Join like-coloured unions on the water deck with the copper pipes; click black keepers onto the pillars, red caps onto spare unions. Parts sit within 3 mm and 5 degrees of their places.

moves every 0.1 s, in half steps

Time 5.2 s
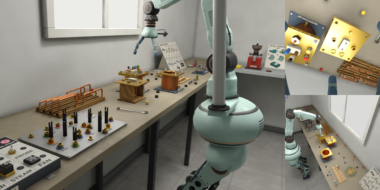C517 R512547627500600500446500416142t500418647i571541647m429541647e576457576

hold
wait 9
R500494500
R499480502e500482500
R499472502e499468502
R496482502e499468502
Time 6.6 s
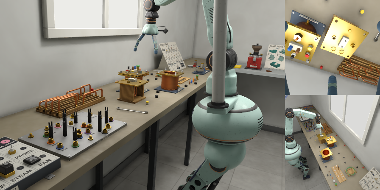C517 R512542627499600501446500416142t500418647i571541647m429541647e577454576

R500502500
hold
R505500496
hold
hold
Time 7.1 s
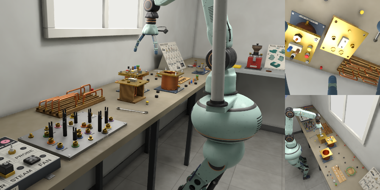C517 R512543627499600500446500416142t500418647i571541647m429541647e576452576

R473514493500486500500t500508500i493496500m507496500
R448530484500470500500t500512500i490494500m510494500
R427542479500460500500t500511500i490495500m510495500
R417546476500454500500t500508499i491495499m509495499
R413548474500452500500t500506500i491495500m509495500
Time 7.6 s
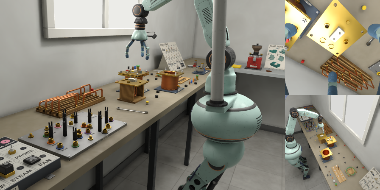C517 R495553622500600500476500403118t500432647i557533647m443533647e565457580

R413550474499452502500t500505500i491494500m509494500
R413550474499452502500t500506500i490494500m510494500
R418548478499454502500t500507500i490494500m510494500
R433538481499462502500t500508500i490494500m510494500
R451528486502472501500t500508500i490494499m510494499
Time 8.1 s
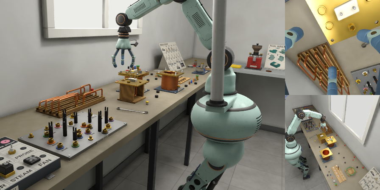C517 R475564616501600499514499401092t500441647i544526647m456526647e547467584

R474514492502484501500t500508500i490494495m510494495
Rt500508500i490494491m510494491
Rt500509500i489494487m511494487
Rt500511495i490495490m510495490
Rt500512491i491495494m509495494
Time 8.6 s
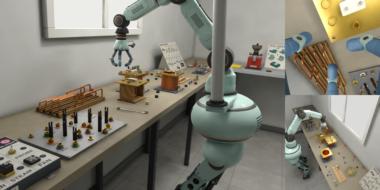C517 R472566615500600500521500402053t500458644i526515633m474515633e545469584

Rt500512488i491495498m509495498
Rt500513491i490494500m510494500 B502504501
Rt500510494i496497500m504497500 B505510503
Rt500507498i496497500m504497500 B508516504
Rt500505499i497498500m503498500 B511521505
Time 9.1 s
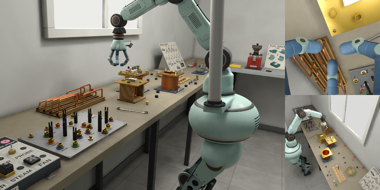C517 R467566611500600500521500402028t500474633i517510633m483510633e541469581

Rt500504500 B514526507
Rt500505500 B516529508
Rt500504499i498499499m502499499 B517532508
Rt500502500i500501500m500501500 B518535509
Rt500502499i498499499m502499499 B518536509
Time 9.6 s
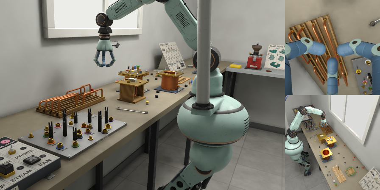C517 R450566599500600500524500403020t500479632i515508632m486508632e524469571

Rt500505498i494497496m506497496 B518535509
Rt500501500i500499500m500499500 B518534509
Rt500502501i502501501m498501501 B516531509
B514528508
B513524506
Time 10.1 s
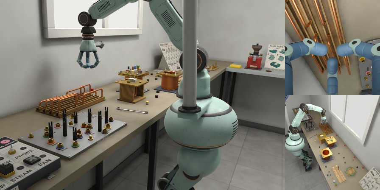C517 R430566583500600500528500404018t500483633i514508632m486508632e506469558

B510519505
R501500503 B507514504
B504508502
hold
hold
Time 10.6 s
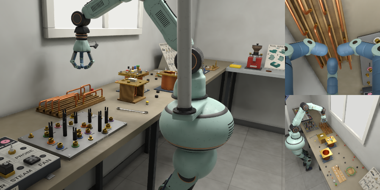C517 R425566578500600500529500404018t500483633i515508632m485508632e500469553

hold
hold
hold
R475514490500486500500
R450528480502472501500
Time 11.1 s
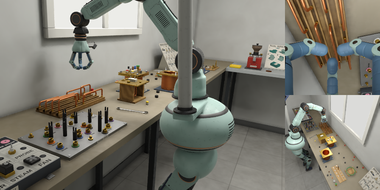C517 R422568577500600500535500406018t500483633i515508632m485508632e499470553

R432540472503462502500
R422542465502456504500
R417546465502452504500
R416546466502450504500
R419546466504452505500
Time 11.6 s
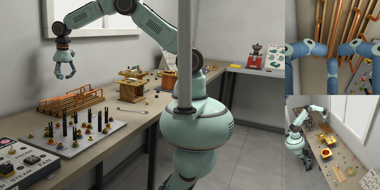C517 R400580569498600502571503430018t500483633i515508632m485508632e483486551

R422544465506454509500
R433538471506460509500
R447530478504470505500
R469522488500484500500
R488516496498494496500
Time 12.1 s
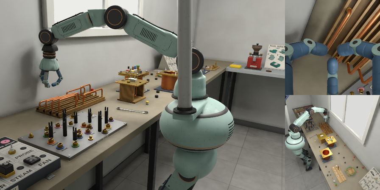C517 R386588563494600504587507452018t500483633i515508632m485508632e472501548

R497508501
R500504500
R500500500500500500500
hold
hold
R509514501
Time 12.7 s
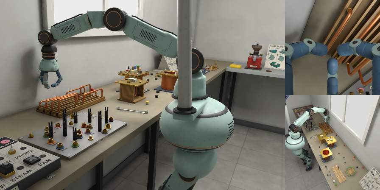C517 R386589563495600503588506452018t500483633i515508632m485508632e471503548

R515530503499500502500
R510542502
R504548501
R500550500
R500544500
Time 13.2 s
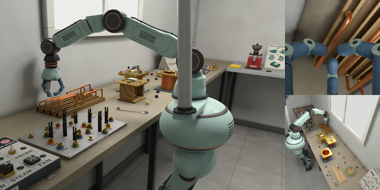C517 R388602563495600503588506452018t500483633i515508632m485508632e470505549

R500536500
R502524501
R502514501
hold
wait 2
Rt500505500i496498500m504498500
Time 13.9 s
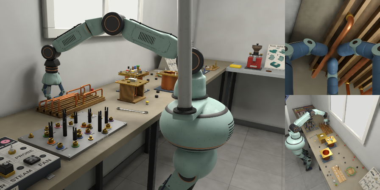C517 R388606563494600503588506452018t500483633i515508632m485508632e469508549

hold
Rt500505500i496498500m504498500
Rt500499500i496497500m504497500
Ri496497500m504497500
Ri496497500m504497500
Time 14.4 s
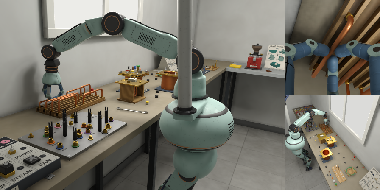C517 R388606563494600503588506452010t500485633i510506633m490506633e469508549

Ri495497499m505497499
Ri495497499m505497499
Rt500504498i496497497m504497497
Rt500511493i488493489m512493489
Rt500517488i481489480m519489480
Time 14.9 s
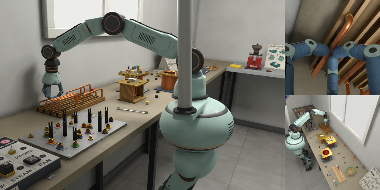C517 R388606563494600503588506452004t500485633i507504633m493504633e469508549

Rt500518487i479488478m521488478
R500486500t500518487
R498458499m520487479
R507440493t500516488
R521438480i480487479
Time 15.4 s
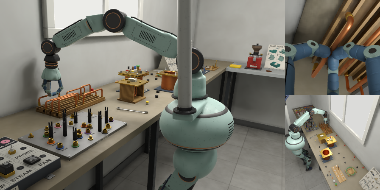C517 R388599563494600503588506452002t500488631i505505632m495505632e471503548

R538444466
R554450450
R567458439
R572466438
R573470436
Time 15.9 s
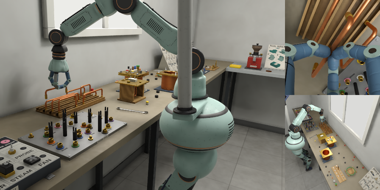C517 R401587551494600503588507452002t500488631i505505632m495505632e483483542

R574474435
R575478433
R574480435
R573478436
R574478435499498497500
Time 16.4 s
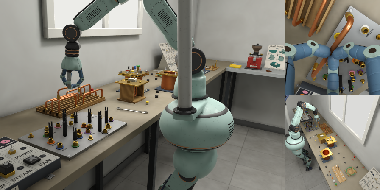C517 R422581533494600503588507452002t500488631i505505632m495505632e498468535

R568480437
R558482448
R539492464
R521508480
R508514491
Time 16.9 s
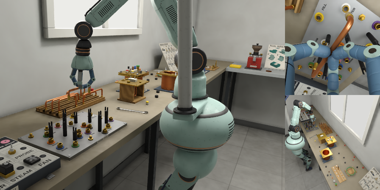C517 R437577519494600503588507453002t500488631i505505632m495505632e507461531

hold
hold
hold
R503526502
R507554505497502501500
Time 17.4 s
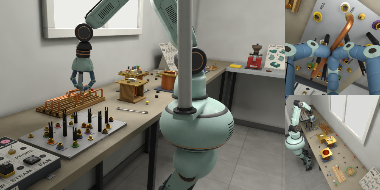C517 R438579518495600503588506453002t500488631i505505632m495505632e506462530

R505570503496502502500
R502570501
R500562500
R502552501
R502530501
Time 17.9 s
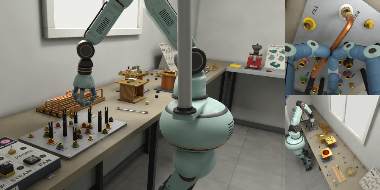C517 R439597519494600501588506452002t500488631i505505632m495505632e497469530

hold
hold
R500500500
hold
hold
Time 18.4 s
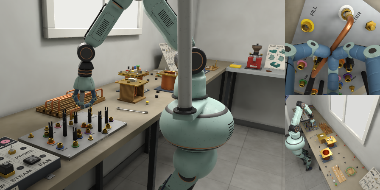C517 R439599519494600501588506452002t500488631i505505632m495505632e496470530

R498500499
R498504499499498502500
R498512499
R500516500
R500520500
R500520500
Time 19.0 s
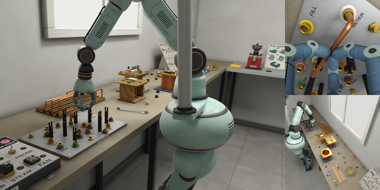C517 R438603519493600501588506453002t500488631i505505632m495505632e494471529

R500514500
R500508500
hold
hold
hold
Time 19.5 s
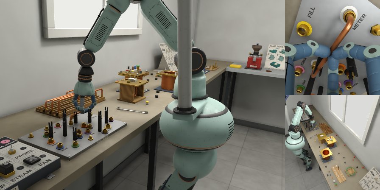C517 R438605519493600501588506453002t500488631i505505632m495505632e492473529

R500500500t500514490i482488482m518488482
Rt500507495i492494491m508494491
Rt500498500i505501499m495501499
Rt500495501i510504501m490504501
Rt500495501
Rt500496501i507503502m493503502
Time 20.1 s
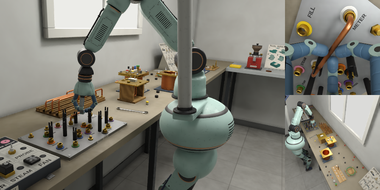C517 R438605519493600501588506453015t500483632i513507632m487507632e492473529

Rt500499500m497501500
Ri501500500
hold
hold
R499476502
R494454508
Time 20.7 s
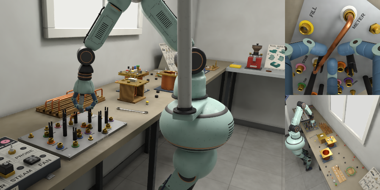C517 R438603519493600501588506453019t500482632i515508633m485508632e494472529

R483456525501500498500
R470470543499500497500
R457480563499500497500
R448484576499500497500
R444484581501500496500
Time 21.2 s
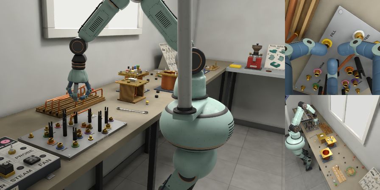C517 R428594535496600500588504453019t500482632i515508633m485508632e494471536

R443486582
R442492584501500498500
R445498583499500497500
R445504583499500497500
R444510581501500498500
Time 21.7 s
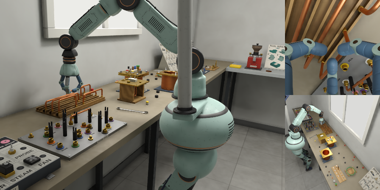C517 R414593555499600500588501453019t500482632i515508633m485508632e485481546

R449514574501500498500
R457516563501500498500
R472516544
R487516523
R494510508
